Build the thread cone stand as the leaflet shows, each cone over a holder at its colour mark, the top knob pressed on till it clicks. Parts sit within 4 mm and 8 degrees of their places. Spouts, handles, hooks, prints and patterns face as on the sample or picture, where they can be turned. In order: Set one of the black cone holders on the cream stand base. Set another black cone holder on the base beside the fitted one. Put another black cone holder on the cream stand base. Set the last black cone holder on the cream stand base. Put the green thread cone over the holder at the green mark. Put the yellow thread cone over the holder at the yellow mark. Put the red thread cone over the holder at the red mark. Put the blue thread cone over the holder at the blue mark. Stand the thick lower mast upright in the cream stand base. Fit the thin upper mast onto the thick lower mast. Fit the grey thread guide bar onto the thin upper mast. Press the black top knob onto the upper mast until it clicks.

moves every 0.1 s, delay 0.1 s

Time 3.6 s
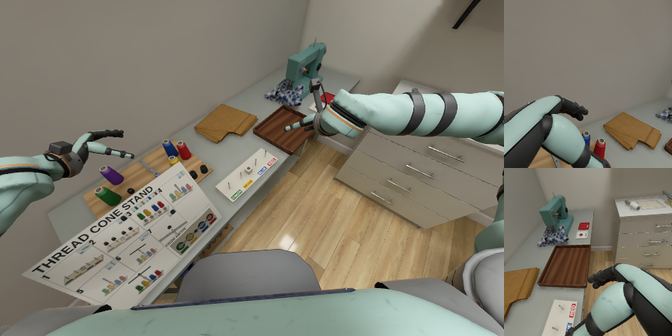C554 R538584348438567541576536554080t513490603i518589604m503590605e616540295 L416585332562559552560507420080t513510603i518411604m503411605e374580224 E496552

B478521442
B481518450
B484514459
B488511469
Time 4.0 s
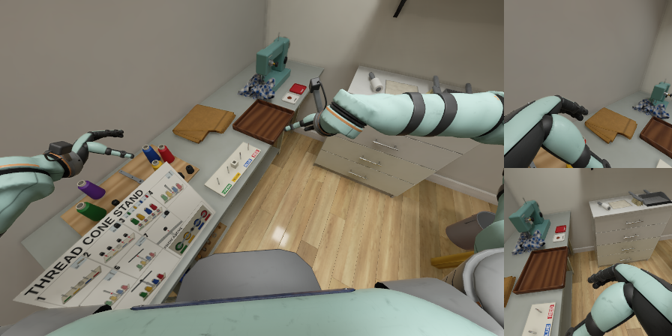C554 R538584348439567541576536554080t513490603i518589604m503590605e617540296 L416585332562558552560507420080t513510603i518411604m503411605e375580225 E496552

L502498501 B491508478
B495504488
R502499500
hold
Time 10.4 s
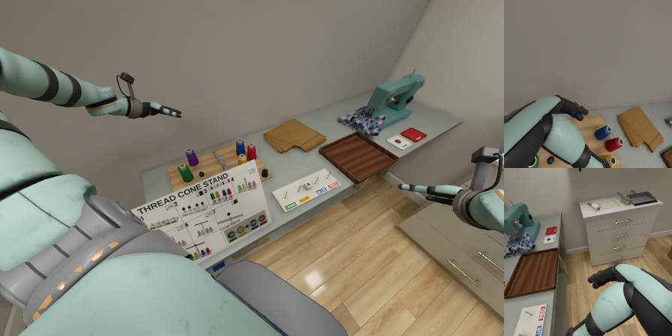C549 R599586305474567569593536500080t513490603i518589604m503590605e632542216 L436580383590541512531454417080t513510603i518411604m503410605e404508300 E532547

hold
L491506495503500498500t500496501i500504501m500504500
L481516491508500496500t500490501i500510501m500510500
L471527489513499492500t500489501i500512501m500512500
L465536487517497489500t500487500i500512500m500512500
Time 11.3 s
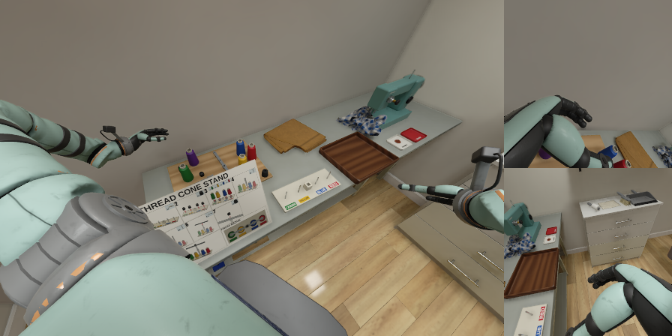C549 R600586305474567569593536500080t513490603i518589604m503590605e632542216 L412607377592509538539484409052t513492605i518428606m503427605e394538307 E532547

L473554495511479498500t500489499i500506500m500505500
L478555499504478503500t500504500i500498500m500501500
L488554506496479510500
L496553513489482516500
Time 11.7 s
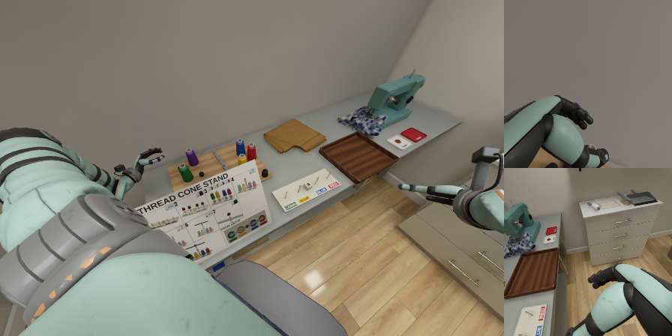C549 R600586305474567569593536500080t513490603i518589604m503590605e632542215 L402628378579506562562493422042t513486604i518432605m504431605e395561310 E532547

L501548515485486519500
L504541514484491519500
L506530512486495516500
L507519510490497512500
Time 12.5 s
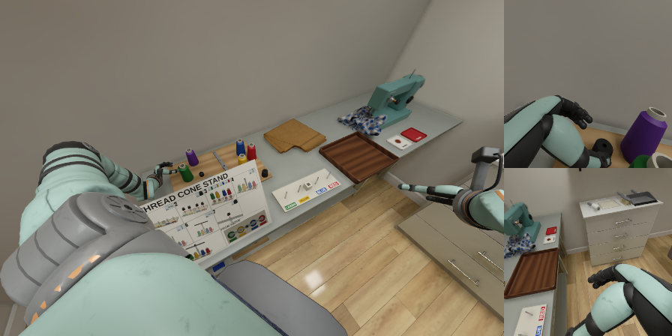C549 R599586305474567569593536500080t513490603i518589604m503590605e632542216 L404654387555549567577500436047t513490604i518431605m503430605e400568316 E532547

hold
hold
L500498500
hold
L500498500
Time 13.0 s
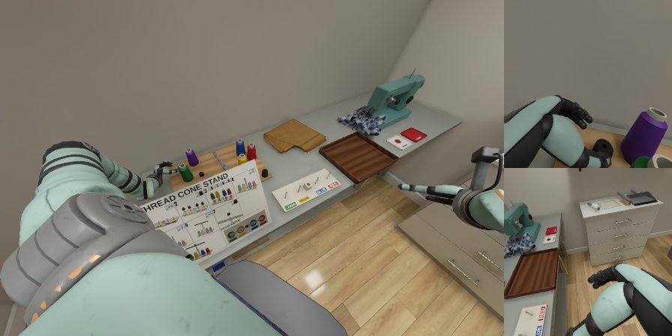C549 R599586305474567569593536500080t513490603i518589604m503590605e632542216 L403654387555549567577500436047t513490604i518431605m503430605e400568316 E532547

hold
hold
hold
L505507504t500495500i500505500m500505500
L509516509
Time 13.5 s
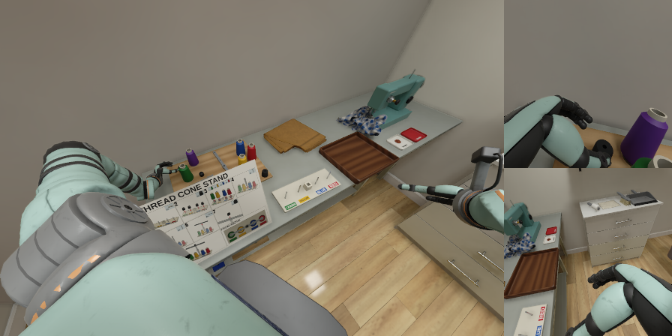C549 R599586305474567569593536500080t513490603i518589604m503590605e632542216 L404656388556549567577500436046t513490604i518431605m504431605e401570316 E532547

L510518510t500495500i500505500
L508515508t500496500i500505500m500504500
L505508504t500496500i500505500m500504500
Lt500496500i500505500m500504500
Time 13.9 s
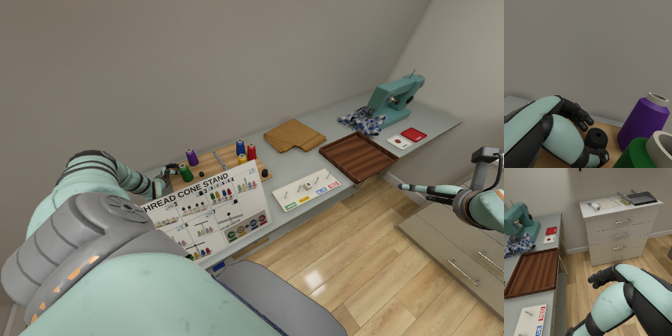C549 R599586305474567569593536500080t513490603i518589604m503590605e632542215 L407663392556549567577500436035t513485604i518437605m504436605e406578317 E532547

Lt500496500i500505500m500504500
Lt500496500i500505500m500504500
Lt500496500i500505500m500504500
Lt500501500i500505500m500502500
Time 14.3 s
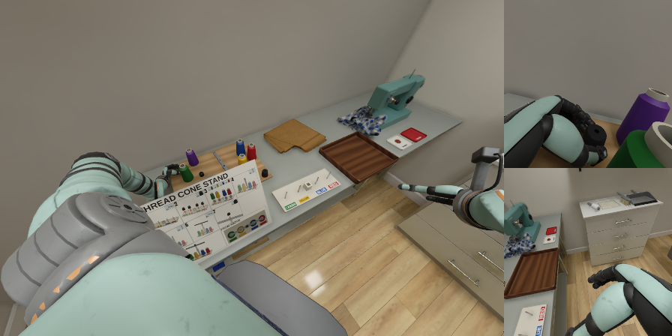C549 R599586305474567569593536500080t513490603i518589604m503590605e632542216 L408663392556549567577500436027t513481605i518443605m504441605e406578317 E532547

Lt500497500i500502500
L500498499t500489497i500505498m500502499
Lt501480495i500509497m500505499
Lt501480494i499510496m500505498
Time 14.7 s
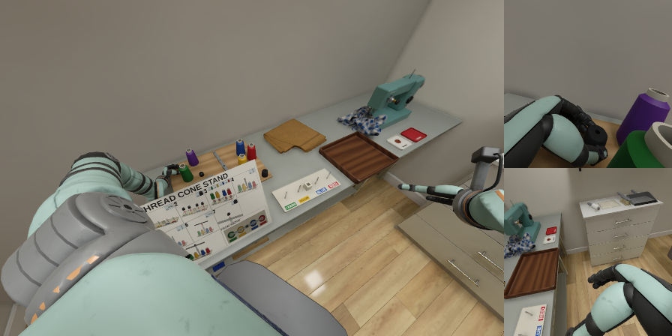C549 R599586305474567569593536500080t513490603i518589604m503590605e632542216 L407663392555549567577500436024t513480604i518445605m504442605e406578317 E532547

L500496499i499512496m500507498
L500488499
L500478499501500500500t502482495
L499465498503501499500
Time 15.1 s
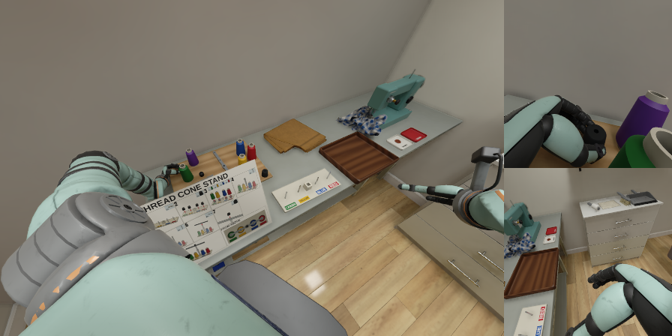C549 R599586305474567569593536500080t513490603i518589604m503590605e632542216 L407660392555549567577500436023t513479604i517445605m503442605e404573317 E532547

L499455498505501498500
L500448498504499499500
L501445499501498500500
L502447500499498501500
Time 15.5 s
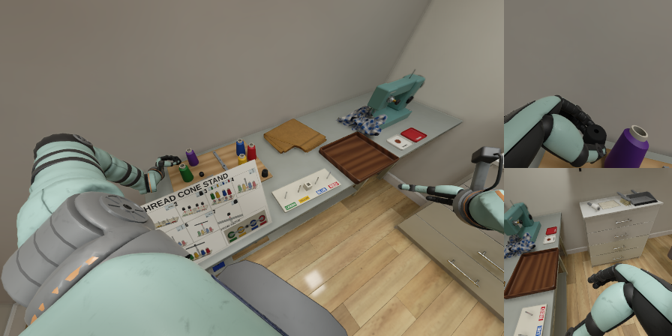C549 R599586305474567569593536500080t513490603i518589604m503590605e632542216 L407637392555546570578502438023t513479604i517445605m503442605e398555315 E532547

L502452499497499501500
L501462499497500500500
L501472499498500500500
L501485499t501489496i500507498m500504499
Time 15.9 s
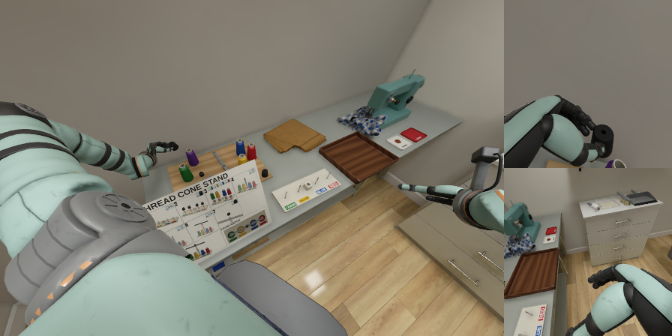C549 R599586305474567569593536500080t513490603i518589604m503590605e632542216 L407623392553549569579501439003t514466601i517454602m503447603e395539311 E532547

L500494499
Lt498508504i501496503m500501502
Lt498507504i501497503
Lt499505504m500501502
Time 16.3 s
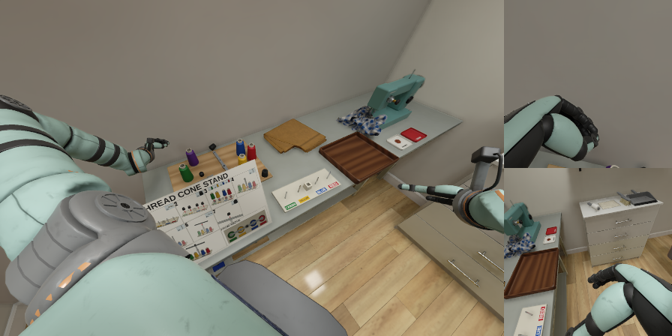C549 R599586305474567569593536500080t513490603i518589604m503590605e632542216 L407620392553549569579500439004t513468603i518452604m503449605e396539310 E532547

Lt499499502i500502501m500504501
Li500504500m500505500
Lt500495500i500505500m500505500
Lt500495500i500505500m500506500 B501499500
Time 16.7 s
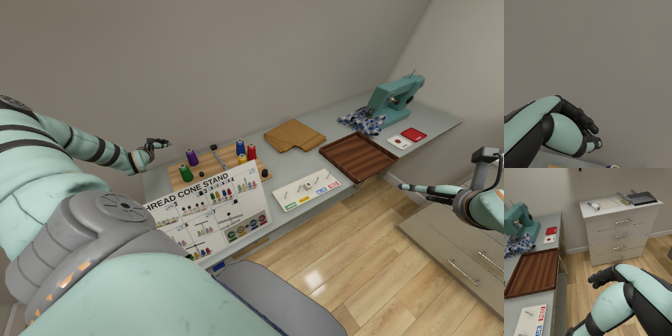C549 R599586305474567569593536500080t513490603i518589604m503590605e632542216 L407620392553549569579500439001t512468605i518454605m503453605e395539310 E532547

Lt501495498i499503499m500501499 B505496501
Lt501487495i499508497m500504498 B512492502
Lt502482493i499512495m500505497 B520486503
Lt501491497i500506498m500503499 B527480504
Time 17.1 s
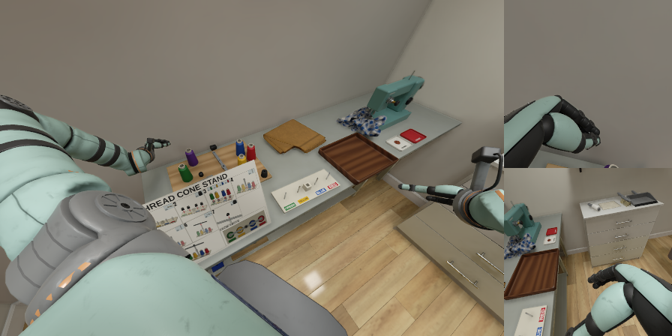C549 R600586305474567569593536500080t513490603i518589604m503590605e636542217 L408620392553549569579500439000t512463604i518456605m503457604e399539312 E532547

Lt501497499i499503499m500501500 B534476506
B540472507
Lt501498499i499502499 B545468507
B549465508
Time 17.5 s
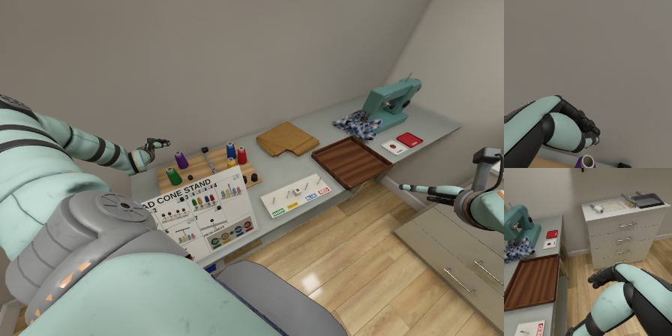C549 R600586305474567569593536500080t513490603i518589604m503590605e636542217 L408620392553549569579500439000t512463604i518456606m503457605e399539312 E532547

B552463509
B554461509
B555460509
B556460509
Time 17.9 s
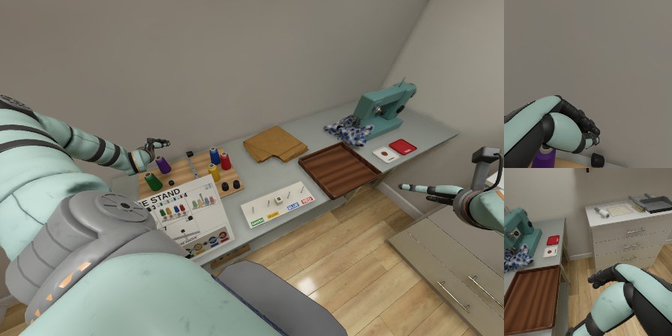C549 R600586305474567569593536500080t513490603i518589604m503590605e636542217 L408620392553549569579500439000t512463604i518456605m503457605e399539311 E532547

B555461509
B552463509
B549465508
B545468507
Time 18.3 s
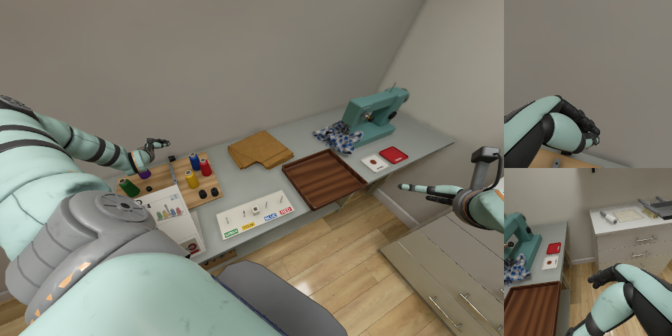C549 R599586304474567569593536500080t513490603i518589604m503590605e634542217 L407620392553549569579501439000t512463604i518456605m503457605e397539311 E532547

L498498498 B540471507
B534476506
B528480504
B521485503
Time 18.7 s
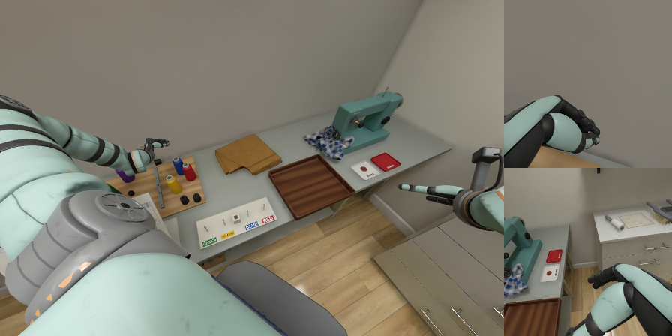C549 R599586304474567569593537500080t513490603i518589604m503590605e631541215 L407620391553549569579501439000t512463604i518456605m503457605e394538310 E532547

B513491502
B505496501
hold
hold
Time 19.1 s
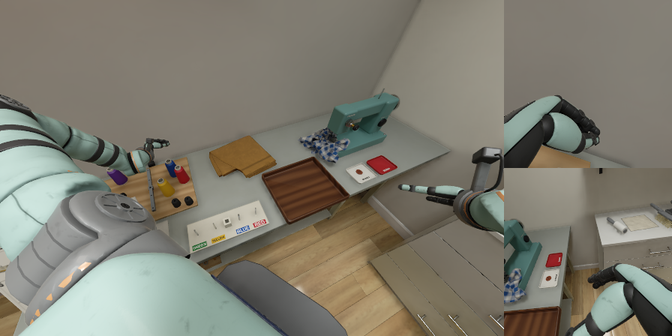C549 R599586304474567569593536500080t513490603i518589604m503590605e631541215 L407620391553549569579501439000t512463604i518456605m503457605e394538309 E532547

hold
hold
hold
hold
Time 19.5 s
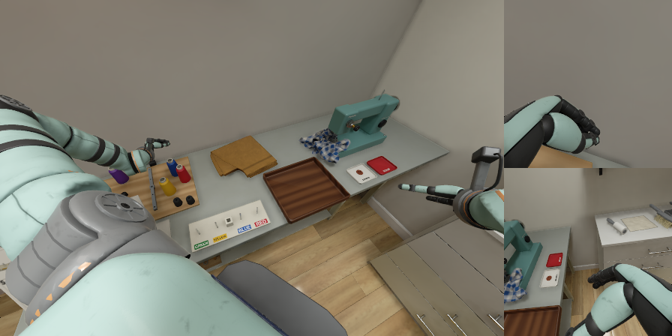C549 R600586305474567569593536500080t513490603i518589604m503590605e632542216 L408620392553549569579500439000t512463604i518456605m503457605e396539310 E532547

hold
hold
hold
L492497499498499496500t500497499
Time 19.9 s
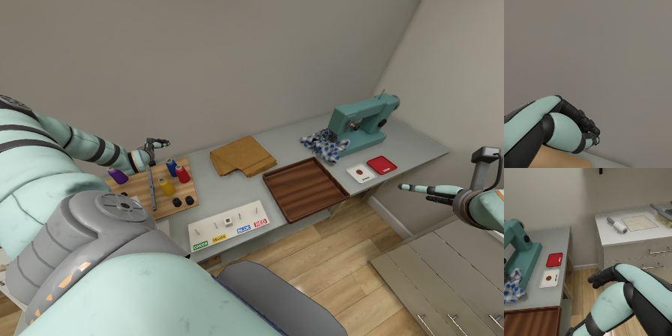C549 R599586305474567569593536500080t513490603i518589604m503590605e632542216 L407620392553549569579500439000t512463604i518456605m503457605e395539310 E532547

L484498501494497491500t500504500i500496501m500495501
L480505501489495486500t500518502i502484502m500483502
L478512501484494483500t500526501i500477501m500473502
L476515502479491484500t500525500i500477499m500479500
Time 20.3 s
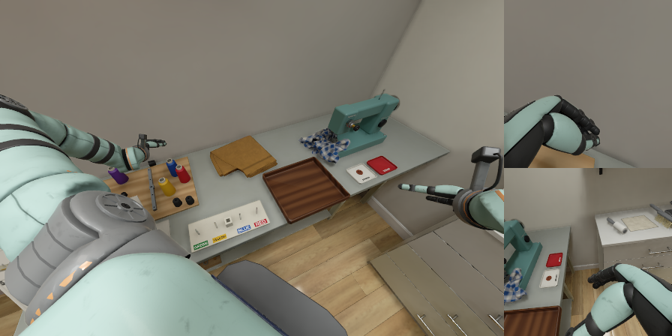C549 R599586305474567569593536500080t513490603i518589604m503590605e632542216 L401622393558548566580480444010t512471605i519448607m503448606e395538310 E532547

L475514503477489488500m500487499
L479508502480489495500i499493499
L483503501484491500500t501503499i499498499
L487501501487493501500t501501500e512496514
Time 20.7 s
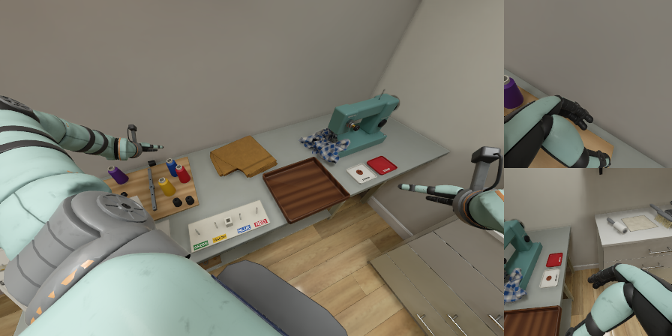C549 R600586305474567569593536500080t513490603i518589604m503590605e632542215 L391628394556559558583454467048t512491604i518430606m503431606e396539311 E532547

L487501502487492502500e515495516
L484497503487489505500
L481496503487487509500
L480493505488485512500e517498517
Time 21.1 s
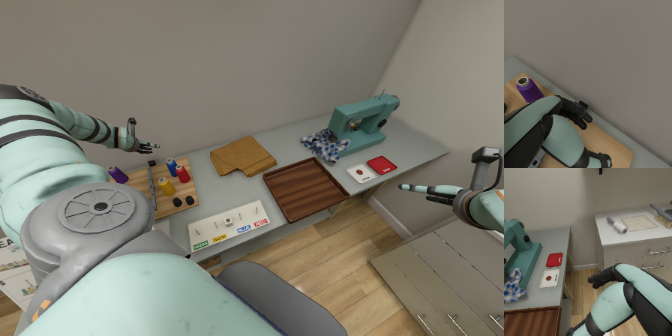C549 R599586305474567569593536500080t513490603i518589604m503590605e632542215 L383629395542574552589455492049t513492604i518430605m503430606e403536318 E532547

L478493505490481516500e517503517
L476494504493479519500e518508518
L478495504497478520500e518513517
L480497503501479518500e516518517
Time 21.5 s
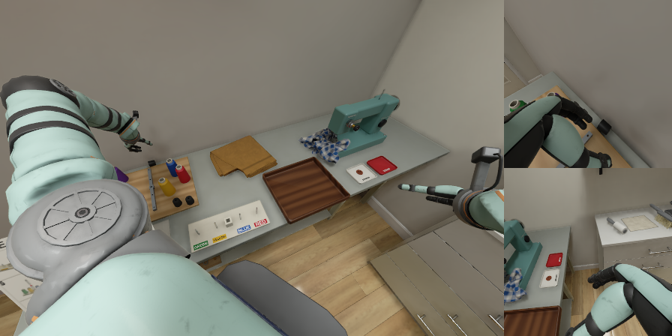C549 R599586304474567569593536500080t513490603i518589604m503590605e632541215 L372627397506586550595479524049t513492604i518430605m503430606e410539325 E532547

L483500502503484514500e512519512
Re500501500 L488501501503489510500e509518508
L494501499502494506500
L498498498501498502500
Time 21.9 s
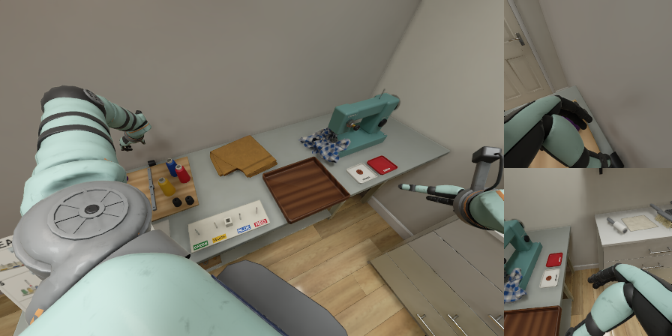C549 R599586304474567569593536500080t513490603i518589604m503590605e632542215 L365627398483584552591493540049t513492604i518430605m503430606e413545329 E532547

hold
hold
L501499499
hold
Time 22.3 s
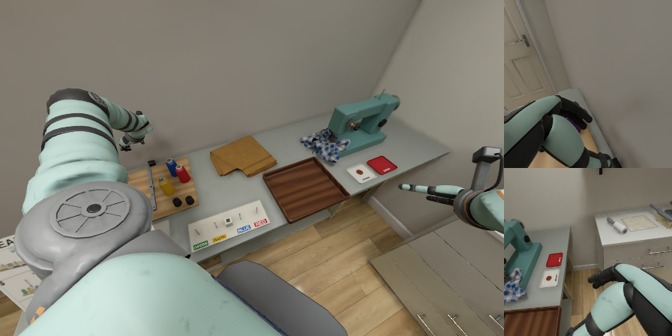C549 R599586304474567569593536500080t513490603i518589604m503590605e632542215 L365628398483583552591493541049t513492604i518430605m503430606e413545329 E532547

R500502499 L500501499
R500508499e501510502 L500507498e497511499
R501516499e502518502 L501514498e494518498
R501522499e503525503 L500521499e496524499
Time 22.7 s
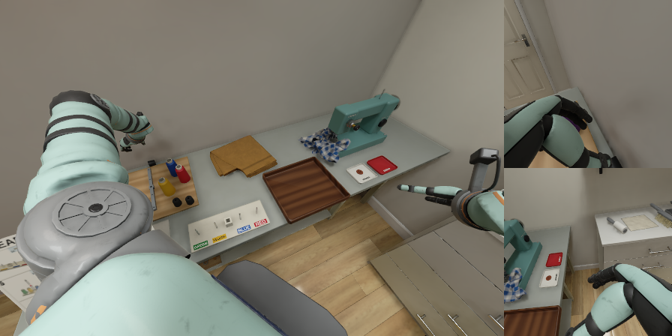C549 R599588304474567569593536500080t513490603i518589604m503590605e632544216 L365629398483584552591493541049t513492604i518430605m503430606e412548328 E532547

R501523499500500500500e503527503 L500522499499500500500e496526501
R501522499e503525503 L501520499e496523500
R500519499e503522503 L501517499e496520499
R500515498e503519503 L500515498e497518500
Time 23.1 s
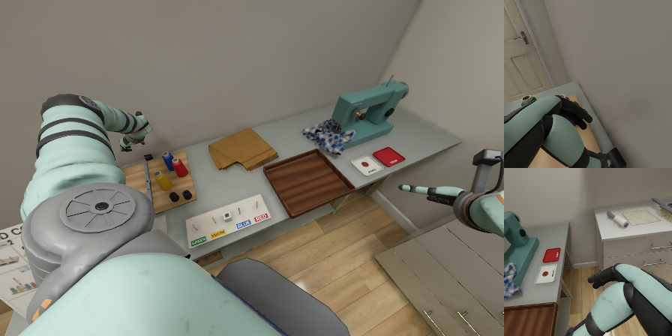C551 R597588301474568569593536500080t513490603i518589604m503590605e631545213 L363630394483584551591494541049t513492604i518430605m503430606e408548324 E532547

R500516498500500500500e503520503 L499515498e497518500
R500515498e503520503 L500515498e497517501
R500515499e503519503 L501515499e497517500
R500515499e503519503 L501514499e496517500
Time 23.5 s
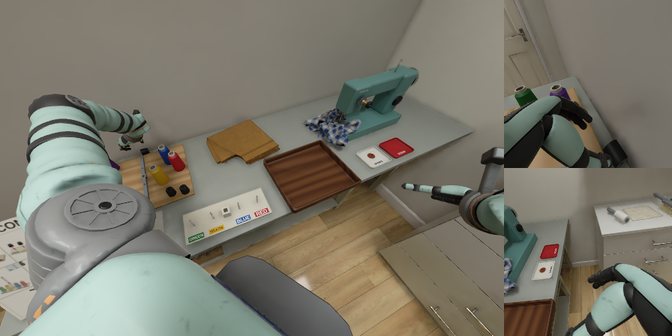C552 R595587298474568569593536500080t513490603i518589604m503590605e631545212 L361629391483584551591493541049t513492604i518430605m503430606e405547321 E532547

R500512498e503517503 L500511499501500500500e496515499
R500507497e504515502 L500507499e495513497
R500501498501500500500 L500502498e495508497
hold
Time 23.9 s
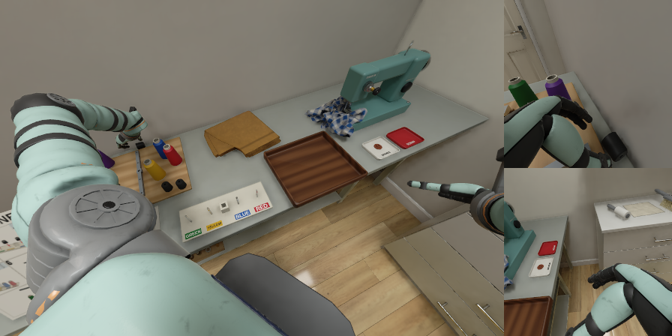C554 R593584294474568569593536500080t513490603i518589604m503590605e630542209 L358625387483584552591493541049t513492604i518430605m503430606e400543316 E532547

hold
L500499498
R500500498
L501500500t500499500i500501500m500501499
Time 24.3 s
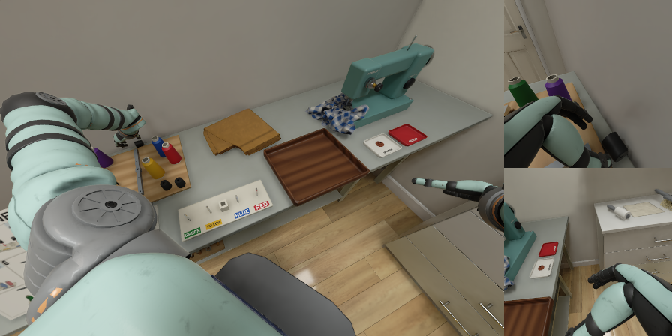C554 R593583294474567569593536500080t513490603i518589604m503590605e630542209 L358625387483584552591493541049t513492604i518430605m503430606e401543316 E532547

L499505503t500494500i500504500m501502499
L497511507t500499500i500501500m501500500
L496518511t500495500i500504500m500502500
L495521513t500501500i500500501m500500501
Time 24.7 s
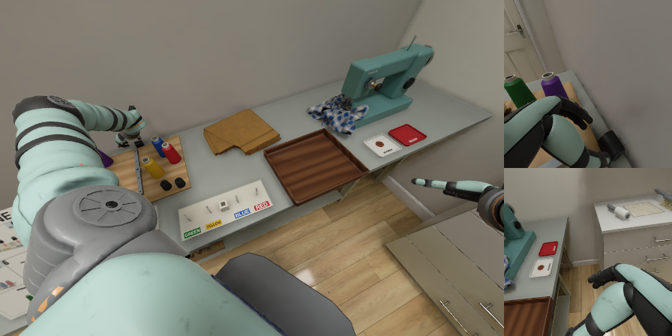C554 R593583294474567569593536500080t513490603i518589604m503590605e630542209 L357629390483584552591493541045t513489604i518432605m504431605e403550319 E532547

L496518511
L497512508i500499500
L499505503
L500500499
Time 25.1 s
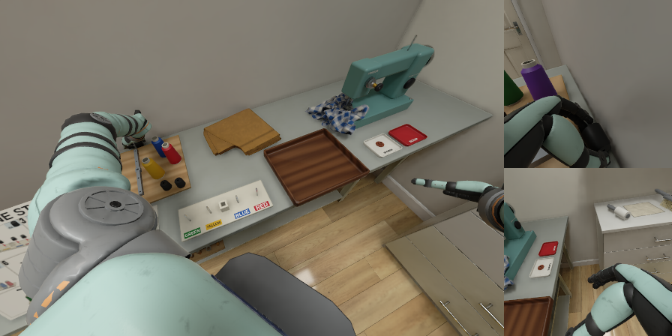C554 R593583294474567569593536500080t513490603i518589604m503590605e630542208 L356637395483584552591493541045t513489604i518432606m504431606e408561322 E532547

hold
hold
hold
hold
hold
